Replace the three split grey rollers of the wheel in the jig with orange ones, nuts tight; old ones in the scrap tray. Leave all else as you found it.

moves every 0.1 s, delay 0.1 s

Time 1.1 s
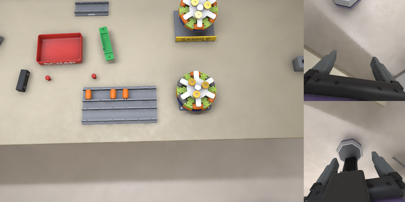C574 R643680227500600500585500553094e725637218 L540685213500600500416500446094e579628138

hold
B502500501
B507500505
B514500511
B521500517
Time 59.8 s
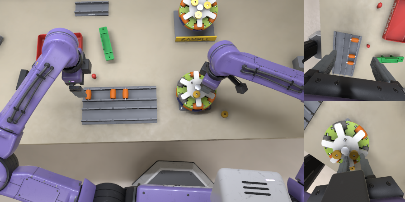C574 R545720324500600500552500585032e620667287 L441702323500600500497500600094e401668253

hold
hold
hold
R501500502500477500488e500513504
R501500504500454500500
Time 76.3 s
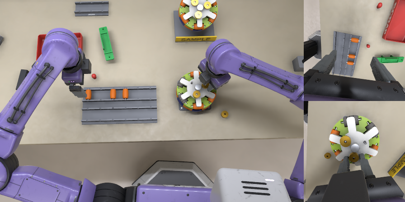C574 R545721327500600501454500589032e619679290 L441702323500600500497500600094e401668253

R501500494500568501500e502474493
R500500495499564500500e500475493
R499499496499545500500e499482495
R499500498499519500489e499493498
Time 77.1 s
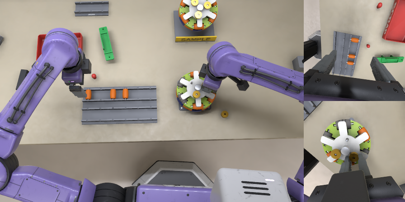C574 R545721325500600500521500598024e620672288 L441702323500600500497500600094e401668253

R499500506500432500500e497528507
R498500505500432500500e494526507
R496500505500432500500e493525506
R496500504500436501500e491523506
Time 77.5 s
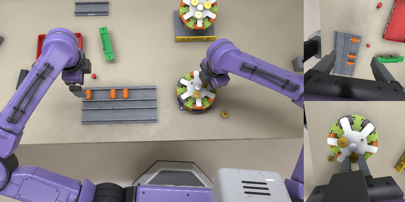C574 R545721327500600500450501587024e619679290 L441702323500600500497500600094e401668253

R497500502500455501500e496518503
R498500501501481501515
R501500499501516500508
R503500497501544500500e507485496
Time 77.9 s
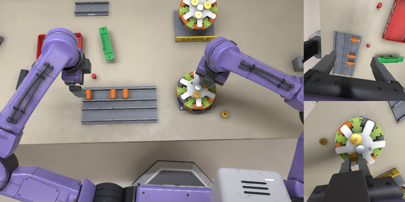C574 R544721328500600500410500544035e617685292 L441702323500600500497500600094e401668253

R504499496500562500500
R503500495500568500500e506475494
R502499495500568500500e506475493
R501500494500568500500e504476493
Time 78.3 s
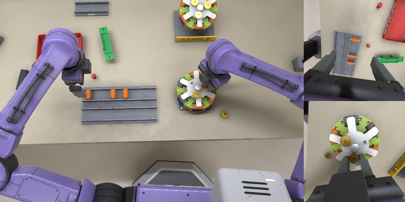C574 R545721327500600500464500593032e619676289 L441702323500600500497500600094e401668253

R500499495500568501500e502474493
R500500495500564501500e501475493
R500499496500545500500e500483495
R500500498e499493498
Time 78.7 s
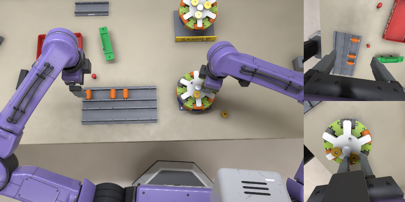C574 R545721325500600500542500591032e620668287 L441702323500600500497500600094e401668253

Re500498499
hold
hold
R501499501500477500489
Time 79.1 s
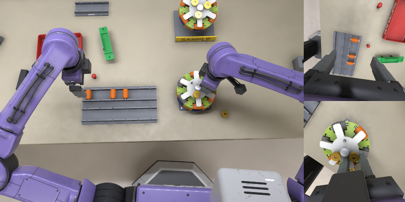C574 R545721324500600500552500585032e620667287 L441702323500600500497500600094e401668253

R501499503500454500500e501518505
R501500505500437500500
R500500506500432500500e498529508
R499500506500432500500e497528507
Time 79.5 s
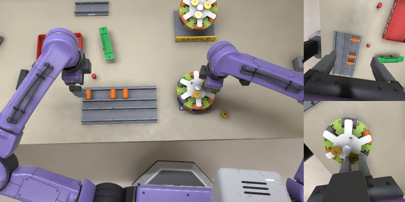C574 R545721326500600500501500600024e620674289 L441702323500600500497500600094e401668253

R498500505500432500500e494526507
R496500505500432500500e493524506
R496500504500435500500e491524506
R497500502500455501500
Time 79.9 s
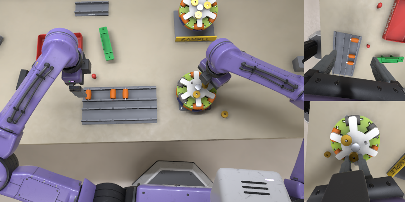C574 R545721327501600500433501575024e618681291 L441702323500600500497500600094e401668253

R498500501500481501508
R501500499500517500500
R503500497500545500500e507485496
R504500496501562500500
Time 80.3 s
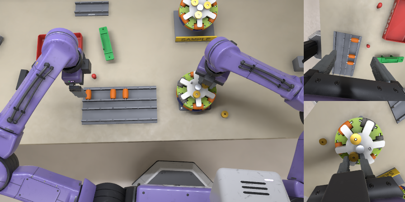C574 R544721328500600500413500549032e617685291 L441702323500600500497500600094e401668253

R503500495500567500500e507477494
R502500495500568500500e506474493
R501500494500568500500e504475493
R500500494500568500500e502474493
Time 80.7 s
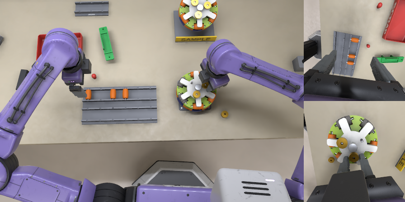C574 R545721326500600500483500599032e620674289 L441702323500600500497500600094e401668253

R500499495500564500500e500475493
R499499497500545501500
R500499499500519500489
R501500501500483500500
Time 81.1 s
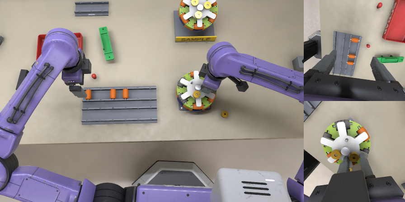C574 R545721324500600500550500587032e620667287 L441702323500600500497500600094e401668253

R501500503500455500500e501518505
R501500505500438500500
R500500506500433500500e498528508
R499500506500432500500e495527508
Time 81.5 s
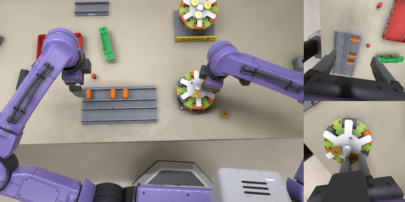C574 R545721325500600500511500599024e620672288 L441702323500600500497500600094e401668253

R498500505500432500500e495528507
R497500504500432500500e494527506
R496500504500436500500e492526506
R497500502500455500500
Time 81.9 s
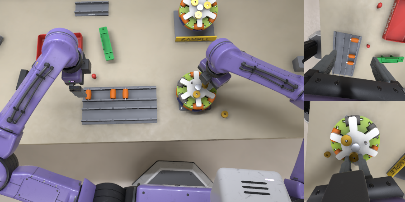C574 R544721327500600500433500575024e618681291 L441702323500600500497500600094e401668253

R499500501500481500508
R501500499500516501500
R503500498500544501500e506483496
R504499496500562500500e508477494
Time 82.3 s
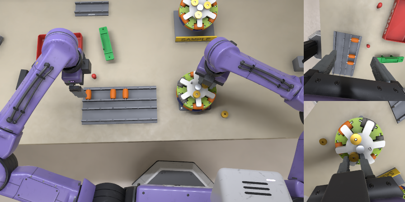C574 R544721328500600500413500549032e617685291 L441702323500600500497500600094e401667253

R503499495500568500500e506476494
R502499495500569500500e506474493
R501500494500568500500e504474493
R500500494500568500500e501473493
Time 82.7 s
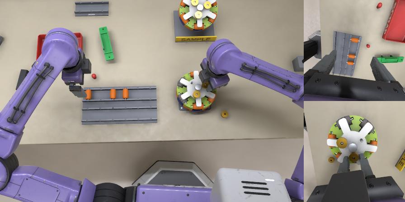C574 R545721326500600500484500599032e620674289 L441702323500600500497500600094e401668253

R500500495500564500500e500475493
R499499496500545500500
R500500498500519500489
R501500501500483500500
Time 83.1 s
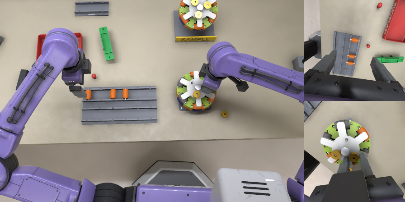C574 R545721325500600500547500588032e620668287 L441702323500600500497500600094e401668253

R501500504500455500500e501518505
R501500505500438500500e500525507
R500500506500433500500e498529508
R499500506500432500500e496529508
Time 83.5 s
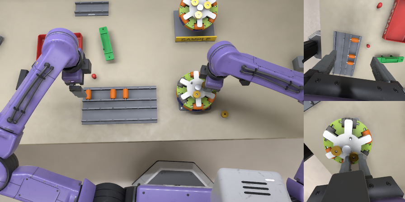C574 R545721325500600500511500599024e620672288 L441702323500600500497500600094e401668253

R497500505500432500500e495528507
R496500505500432500500e494526506
R496500504500435500500e491523506
R497500502500455500500e494517504
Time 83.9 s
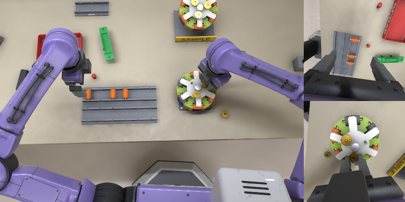C574 R544721328500600500426500567024e617683291 L441702323500600500497500600094e401668253

R499500501500481500515
R501500499500517500508
R503500497500544501500e507485496
R503500496501562500500
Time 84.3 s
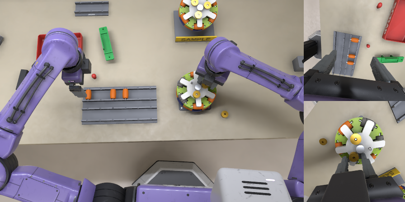C574 R544721328500600500413501550031e617684292 L441702323500600500497500600094e401668253

R503500495500567500500e508476493
R503499495500568500500e505473493
R502499494500568500500e504475493
R500499494500568500500e502475493
